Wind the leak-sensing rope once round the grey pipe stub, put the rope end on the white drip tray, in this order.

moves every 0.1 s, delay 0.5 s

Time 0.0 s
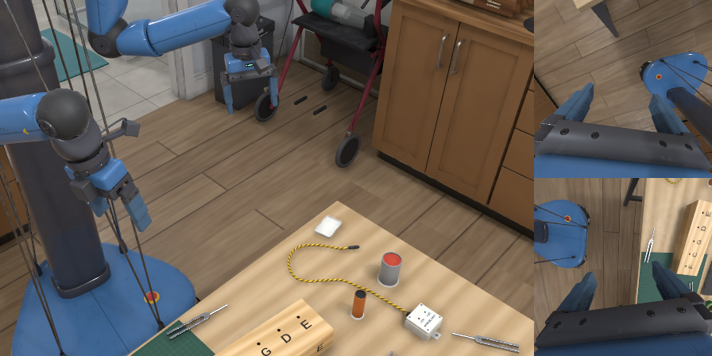C539 R440674435522597505584484448094e362641472 L495680535508600495403507478094e415643552

hold
B502503500
B507509500
B514518500
B521527500
B527535500
B531541499
B534545499
B535546500
B535546500
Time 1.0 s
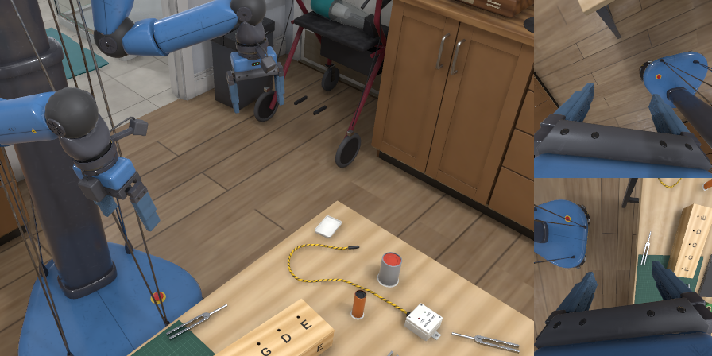C539 R446673435523597505584483448094e368641472 L500679535509599495403507478094e420643552

B533544499
B530540499
B526534500
B522528500
B515519500
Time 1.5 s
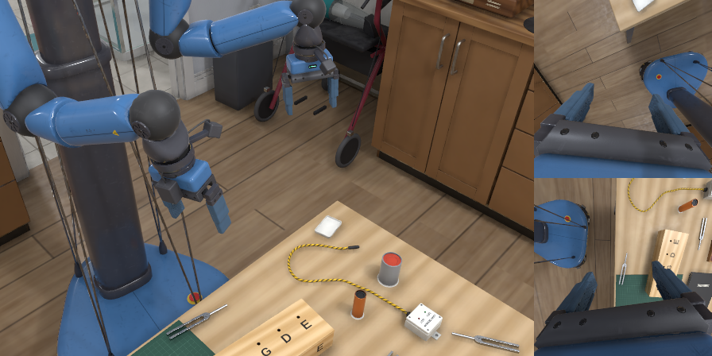C539 R478674434522597505584484448094e396641472 L532680534508600495403506478094e448643552

B508510500
hold
hold
hold
hold
